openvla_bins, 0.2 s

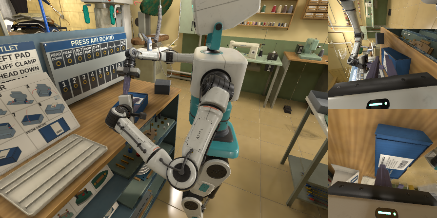R -228 -79 1009, -13 99 -10, 98 11 -15, 0. L -135 -31 866, 14 -24 96, 6 97 24, 22. Base. Camera 525, 3 -87 -49

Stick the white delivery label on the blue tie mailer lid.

152 132 125 128 128 128 0 125 127 105 128 128 128 120 128 128 128
